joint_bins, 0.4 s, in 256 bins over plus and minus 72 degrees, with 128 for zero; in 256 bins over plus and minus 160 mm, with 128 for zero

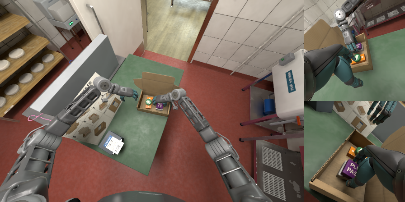R joints 31 15 -42 72 61 -66 -57, 528 -34 903, 1 0 -100, 13 99 0, 64, tips 15 7 125, 21 86 125, 4 86 125, -13 87 122. L joints 32 45 -41 97 81 -68 -49, 505 184 1016, 1 -1 -100, -21 98 -1, 69, tips 16 -5 125, 21 -89 126, 3 -89 126, -13 -89 121. Torso joints 522. Base. Head 5 66. Camera 219 5 1663, 41 3 -91, 8 -100 0

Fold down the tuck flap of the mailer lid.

128 135 133 155 123 119 154 171 128 128 128 128 128 128 128 128 128 128 128 128 133 122 129 128 117 130 163 183 128 128 128 128 128 128 128 128 128 128 128 128 128 128 128 128 128 128
